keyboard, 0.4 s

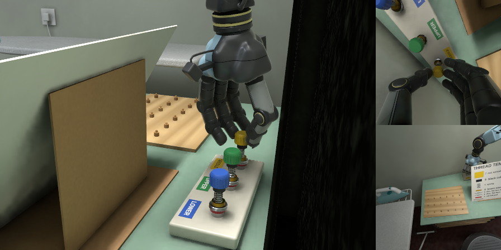R 99 222 596, 16 98 12, -59 0 81, 24, tips 0 -25 176, 30 22 178, 0 22 178, -30 21 178. Camera 1077, 1 34 94, 100 -2 0

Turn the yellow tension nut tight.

> w1 e17 x15 thumb 0 3 -2 index 0 -1 -1 middle 0 0 -1 ring 0 -1 -1
